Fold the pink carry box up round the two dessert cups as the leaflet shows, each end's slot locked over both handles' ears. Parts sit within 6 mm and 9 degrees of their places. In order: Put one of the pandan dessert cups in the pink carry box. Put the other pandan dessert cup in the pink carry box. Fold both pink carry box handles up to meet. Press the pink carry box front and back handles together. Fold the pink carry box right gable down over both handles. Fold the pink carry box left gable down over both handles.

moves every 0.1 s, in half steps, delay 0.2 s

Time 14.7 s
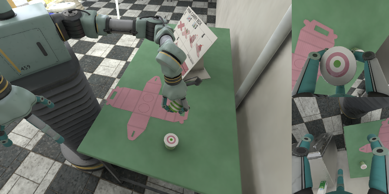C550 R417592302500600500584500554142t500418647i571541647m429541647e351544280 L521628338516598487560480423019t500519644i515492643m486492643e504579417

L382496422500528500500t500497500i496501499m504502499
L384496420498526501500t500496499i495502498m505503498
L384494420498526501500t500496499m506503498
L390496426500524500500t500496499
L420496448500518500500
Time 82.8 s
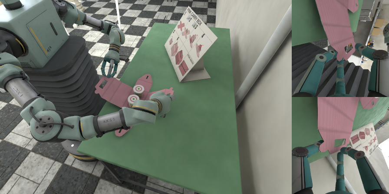C550 R514628358538560570506423563029t500449647i508504647m492504647e421594304 L438635406477555420547434441029t500551647i508495647m493496647e431623516

R410430534489466486500 L558428461511466524500i498503499
R433452524494476489500 L541450471508476517500i497504499
Rt500501500 L521474484i497504498
R486490505 Li499501499
Li500499500
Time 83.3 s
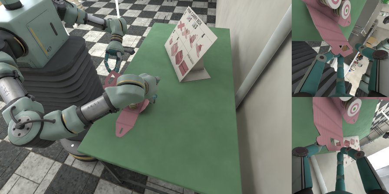C550 R497614365527564571484430569029t500450647i508504647m492504647e416587297 L449621398485559421569449449028t500551647i507497647m492496647e441617505

hold
Rt500501499
hold
hold
L500498503
Rt500499501
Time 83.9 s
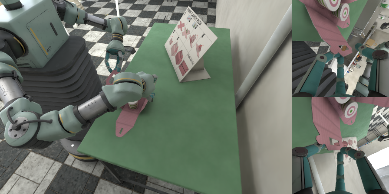C550 R497614365527564572484430569029t500450646i508504647m492504647e416587297 L450621398486559421570449450029t500551647i507496647m492496647e441617505

hold
Rt500499502
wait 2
Rt500501500
R485492507499496498500t500502498 L507490492501494504500
R465482514497492492500t500502497 L525478473504484509500
R446476519495486486500t500501497 L543470457504478509500
R435474520494482482500 L552470450503484508500
R429480519494480479500 L558474453
